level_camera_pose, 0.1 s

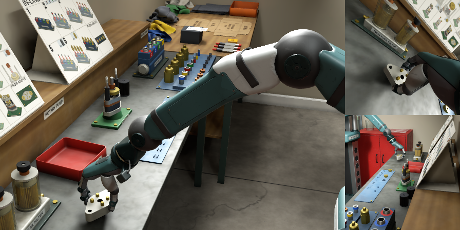R -152 629 841, 0 100 0, -92 0 40, 48, tips 15 16 124, 21 79 125, 4 79 125. Base. Camera 1472, 1 42 91, 100 -3 0
R462657460500600500408500540048t500500500i500500500m500500500 B500500500

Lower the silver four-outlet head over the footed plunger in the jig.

R466648467500600500410500544033t502528493i500481496m500489498
